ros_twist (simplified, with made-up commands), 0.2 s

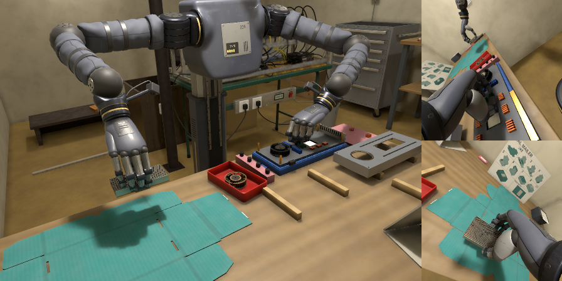R 467 -525 107, 0 1 -100, 100 -3 0, 52, tips 15 12 125, 21 79 125, 4 79 125, -12 79 121, -28 75 109. L 450 -9 32, -1 -21 -98, 2 98 -21, 3, tips 18 -33 106, 18 -58 108, 6 -44 66, -10 -41 58, -21 -40 53. Base. Camera 1061 -686 468, -78 46 -43, 53 85 -4

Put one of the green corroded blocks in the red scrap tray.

right_twist: {linear: {x: 0.000, y: 0.000, z: 0.000}, angular: {x: 0.00, y: 0.00, z: 0.00}}
right_gripper: {position: 0.037}
right_thumb: {thumb_x: 0.000, thumb_y: 0.000, thumb_z: 0.000}
right_index: {index_x: 0.000, index_y: 0.000, index_z: 0.000}
right_middle: {middle_x: 0.000, middle_y: 0.000, middle_z: 0.000}
right_ring: {ring_x: 0.000, ring_y: 0.000, ring_z: 0.000}
right_little: {little_x: 0.000, little_y: 0.000, little_z: 0.000}
left_twist: {linear: {x: 0.001, y: 0.000, z: 0.088}, angular: {x: 0.00, y: 0.00, z: 0.00}}
left_gripper: {position: 0.000}
left_thumb: {thumb_x: 0.001, thumb_y: -0.009, thumb_z: -0.002}
left_index: {index_x: 0.000, index_y: 0.000, index_z: 0.000}
left_middle: {middle_x: 0.000, middle_y: -0.005, middle_z: -0.007}
left_ring: {ring_x: 0.000, ring_y: 0.000, ring_z: 0.000}
left_little: {little_x: -0.002, little_y: -0.005, little_z: -0.003}
cmd_vel: {linear: {x: 0.000, y: 0.000}, angular: {z: 0.00}}
